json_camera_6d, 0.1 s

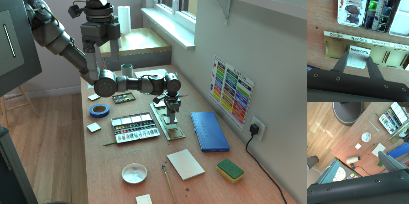R -129 -98 646, 0 85 53, 30 -51 81, 110. L 89 87 1244, 0 85 53, -22 -52 83, 51. Base. Camera 786, 0 -85 -53
{"right": {"position": [-0.129, -0.098, 0.646], "rotation": [-0.954, -0.157, 0.256, 0.300, -0.507, 0.808], "gripper": 0.110}, "left": {"position": [0.089, 0.087, 1.244], "rotation": [-0.976, 0.118, -0.185, -0.220, -0.515, 0.828], "gripper": 0.051}, "base": [0.000, 0.000, 0.000]}

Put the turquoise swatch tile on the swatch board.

{"right": {"position": [-0.129, -0.098, 0.646], "rotation": [-0.954, -0.157, 0.256, 0.300, -0.507, 0.808], "gripper": 0.110}, "left": {"position": [0.092, 0.098, 1.247], "rotation": [-0.963, 0.145, -0.227, -0.269, -0.509, 0.818], "gripper": 0.041}, "base": [0.000, 0.000, 0.000]}
